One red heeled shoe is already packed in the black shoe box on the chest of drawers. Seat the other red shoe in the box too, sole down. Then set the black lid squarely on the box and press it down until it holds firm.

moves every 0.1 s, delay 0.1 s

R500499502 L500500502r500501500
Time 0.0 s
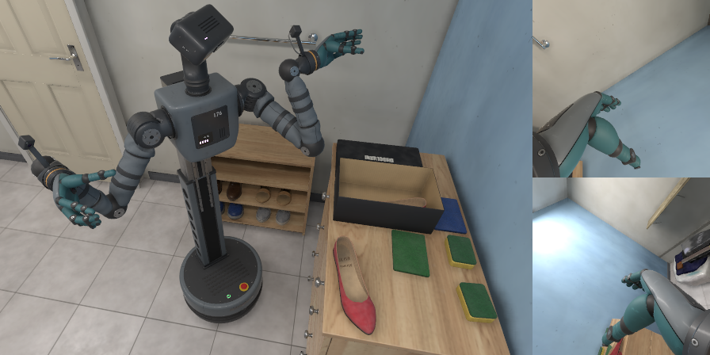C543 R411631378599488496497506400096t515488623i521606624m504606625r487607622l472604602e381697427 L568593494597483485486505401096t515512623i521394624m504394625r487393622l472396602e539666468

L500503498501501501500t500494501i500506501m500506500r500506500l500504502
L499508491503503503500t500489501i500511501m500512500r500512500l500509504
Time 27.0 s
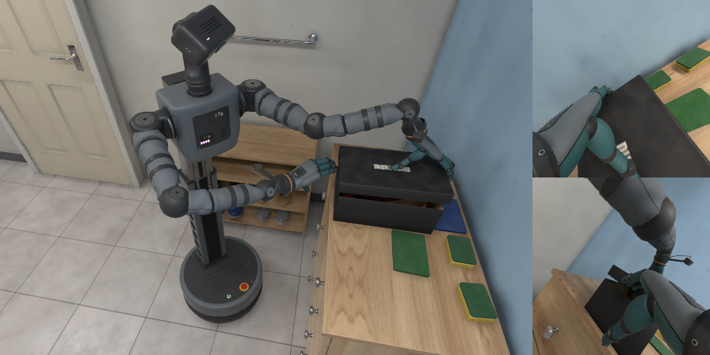C543 R544686450561570538560428535096t515488623i521606624m504606625r488605622l472604602e443656395 L618672437489599489402491517096t515536606i521370607m504370608r488370605l469375583e538643461

R504504500503501502500r489515494 L495509500503501501500
R504507501504502502500l500501500 L496513501505501501500r500502501
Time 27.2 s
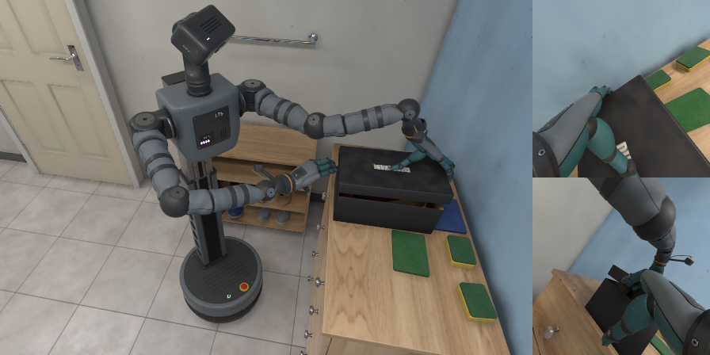C543 R545686451560570539561428535096t515488623i521606624m504606625r488605622l472604602e443656395 L618673437488599490402490517096t515536606i521370607m504370608r488370605l469375583e538643461

R504509501504502502500 L495514500505500501500
R503509500504502502500 L494513500504500501500i499512507
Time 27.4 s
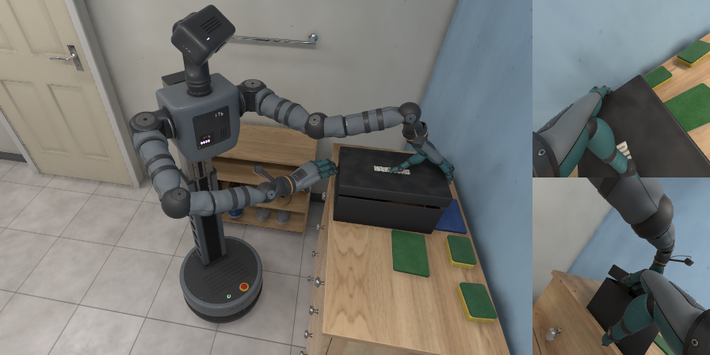C543 R545689452560568541561427532096t515488623i521606624m504606625r488606622l472603603e444659396 L619676437488599494402489517096t515536606i521370607m504370608r488370604l469375583e539644462

R502508499 L494512501
R502507498r489515494 L494511501
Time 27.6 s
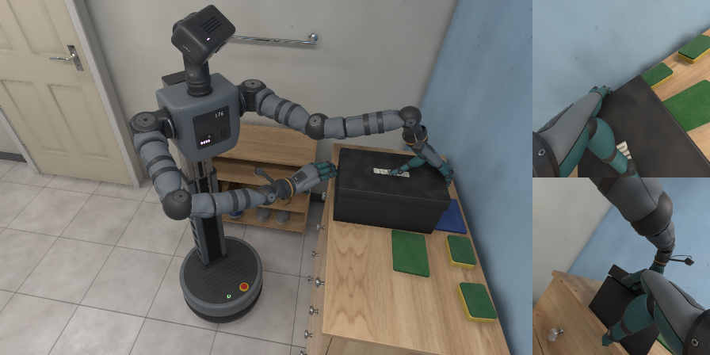C543 R545690452560568542561427530096t515488623i521606624m504606625r488606622l473603603e444660397 L619678437488599496402488517096t515536606i521370607m504370608r488370604l469375583e539644462

R502507498500501502500 L493510500m500503501
R502506498 L493508500
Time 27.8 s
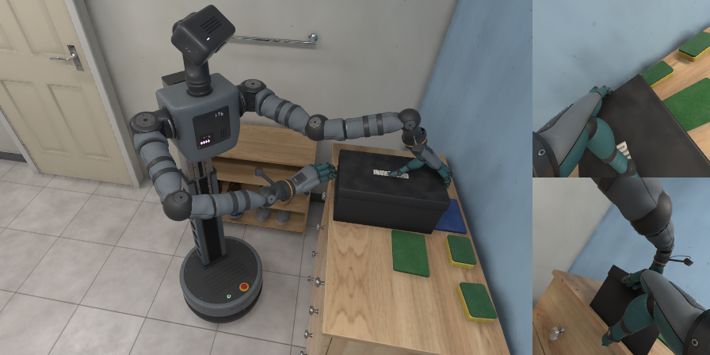C543 R545692452560568542561427530096t515488623i521606624m504606625r488607621l473603603e444661397 L619680437488599496402488517096t515536606i521370607m504370608r488370604l469375583e539645462

R503503498 Lr499501501
hold
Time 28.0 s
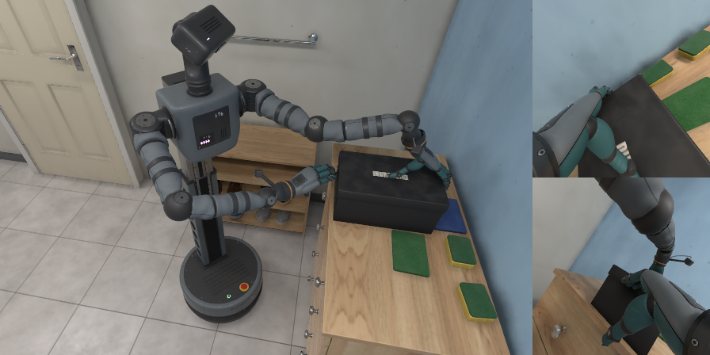C543 R545693452560568542561427530096t515488623i521606624m504606625r488607621l473603603e444662397 L619681437488599496402488517096t515536606i521370607m504370608r488370604l469375583e539646462

Li499512508
Rr489513495
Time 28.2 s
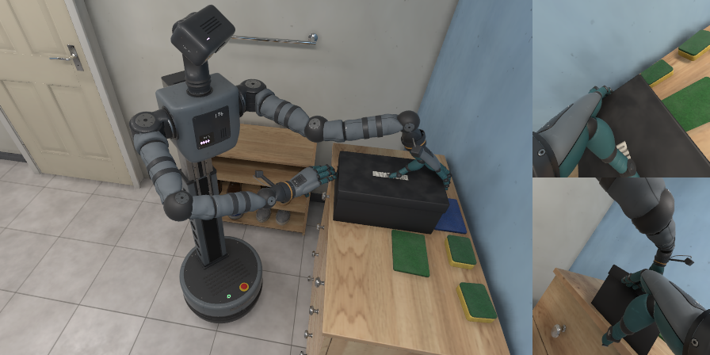C543 R545693452560568542561427530096t515488623i521606624m504606625r488607621l473603603e444662397 L619681437488599496402489517096t515536606i521370607m504370608r487369604l469375583e539646462

R503500498 L493503501i499512508
R502504498 L493507501
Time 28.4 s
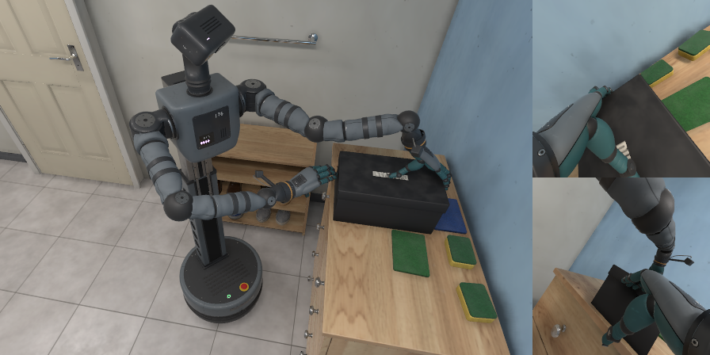C543 R545693452560568542561427530096t515488623i521606624m504606625r488607621l473603603e444662397 L619681437488599496402489517096t515536606i521369607m504370608r487369604l469375583e539646462

R502508498501501501500 L494511500501500500500r500502502
R503510498 L494512500
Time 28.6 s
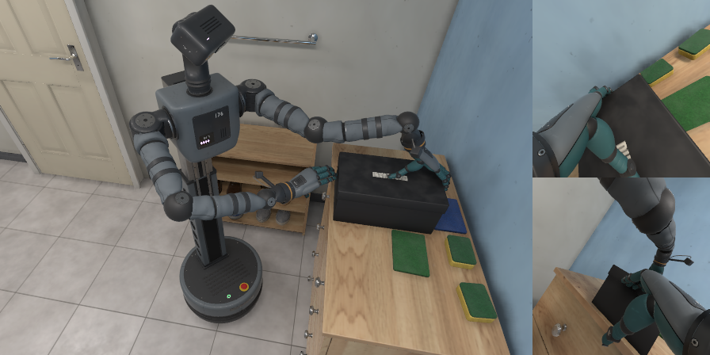C543 R545695452560568542561427530096t515488623i521606624m504606625r488608621l473603603e444663397 L619682437488599496402489517096t515536606i521369607m504370608r487369604l469375583e539647462

R501510498501501502500 L494510500501500500500i499513508
R498507499 L497508500
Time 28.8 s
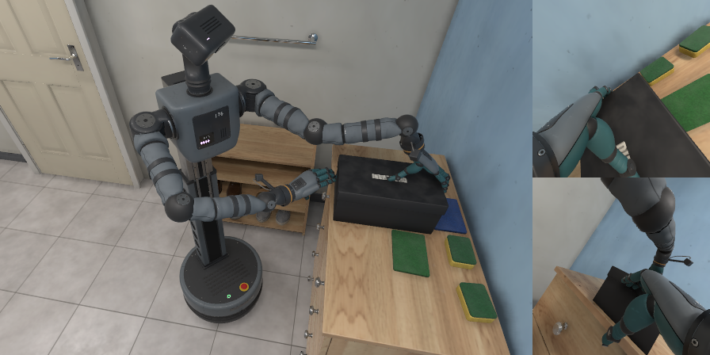C543 R545697452561567543560426530096t515488623i521606624m504606625r487608621l473603603e444664398 L619684437488599496402489517096t515536606i521370607m504370608r487369605l469375583e538648462

R495504499r489512496 L500506500r501501501
R491501498r491510496 L502502504m500502501r501500500
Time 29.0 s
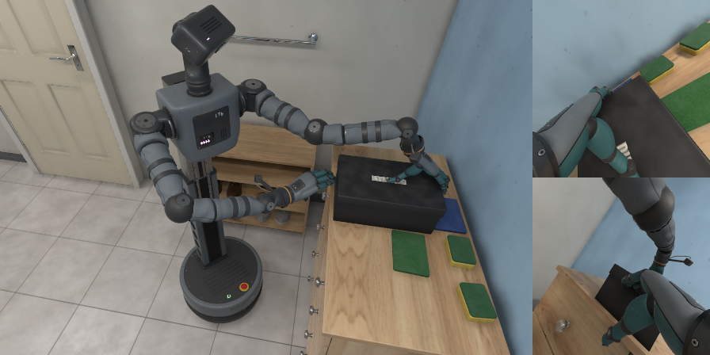C543 R544698452560567543561426529096t515488623i521606624m504606625r485611620l473603603e444665398 L620686437488599497402489517096t515536606i521372609m504371609r487370606l469375583e539649462

R487500497r493506498 L501501506m500499500r500499499
R486499495r496501499 L500504506i499506503m500497499
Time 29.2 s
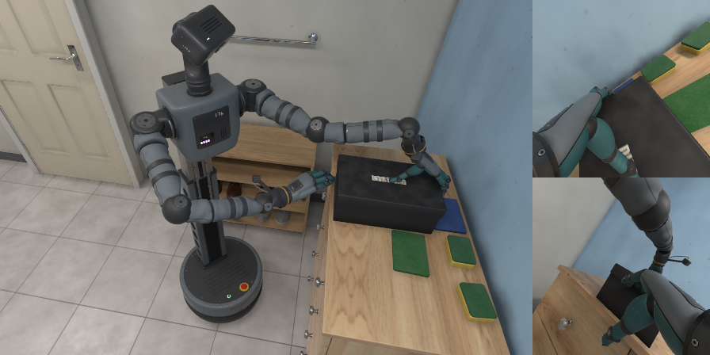C543 R542699451560567543561427529096t515488623i521606624m504606625r480618618l472603603e442666398 L621686438488599497402488517096t516536606i521377611m504373609r488370606l469375583e540648464

R486498495r504494502 L498507505i500502501r500499499
R487497495r508489504 L497509504i500500499
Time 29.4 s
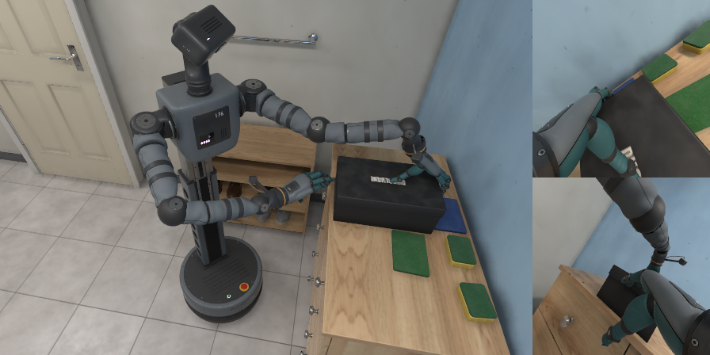C543 R540698450560568543562427529096t515488623i521606624m504606625r478619618l472603603e439666396 L622687438488599497402489517096t516537606i521379612m504371609r487370605l469375583e541648464

R487497495r508490503 L496511502t499500500i500498498
R488498495r505493502 L496514502501500500500i500497498
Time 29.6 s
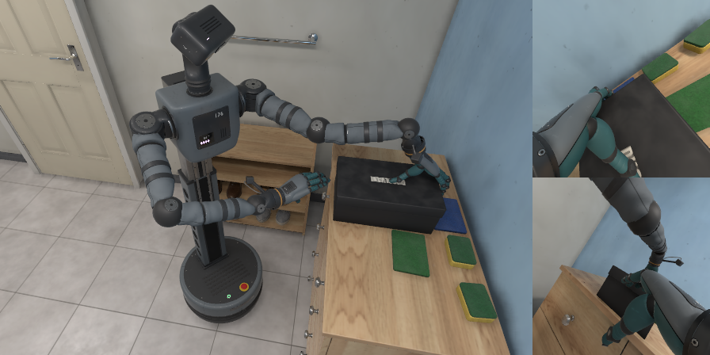C543 R537698449560568543562427529096t515488623i521606624m504606625r484612620l472603603e437666395 L622688439488599496402488517096t516537605i521377611m504370608r488369605l469375583e541649465

R491499496 L497516501t498499501i500497498
R494499497 L497515501t497498502i500496498
